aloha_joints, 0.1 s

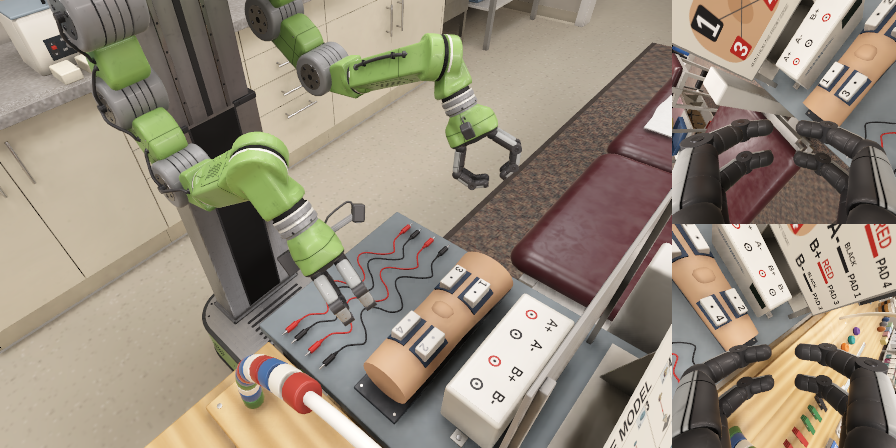R joints -1 -10 39 97 34 -102 59, 597 -181 1010, 66 5 -75, 69 -46 57, 22, tips 18 -19 130, 18 19 130, -18 19 130, -18 -19 130. L joints 3 -29 72 72 31 -91 58, 590 209 1003, 63 -3 -78, -66 -56 -51, 21, tips 18 19 131, 18 -19 131, -18 -18 131, -18 18 131. Torso joints 759. Base. Camera 870 -447 1566, -54 47 -70, 71 70 -7
[0.053, -0.506, 1.259, 1.262, 0.537, -1.593, 1.006, 0.17, 0.018, 0.019, 0.131, 0.018, -0.019, 0.131, -0.018, -0.018, 0.131, -0.018, 0.018, 0.131, -0.011, -0.181, 0.687, 1.691, 0.599, -1.783, 1.036, 0.17, 0.018, -0.019, 0.130, 0.018, 0.019, 0.130, -0.018, 0.019, 0.130, -0.018, -0.019, 0.130, 0.759, 0.000, 0.000, 0.000]

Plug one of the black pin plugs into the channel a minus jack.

[0.062, -0.505, 1.271, 1.240, 0.543, -1.663, 0.971, 0.17, 0.018, 0.020, 0.130, 0.018, -0.019, 0.131, -0.018, -0.019, 0.131, -0.018, 0.019, 0.131, -0.015, -0.201, 0.724, 1.661, 0.606, -1.901, 1.140, 0.17, 0.018, -0.020, 0.130, 0.018, 0.019, 0.131, -0.018, 0.019, 0.131, -0.018, -0.019, 0.131, 0.759, 0.000, 0.000, 0.000]
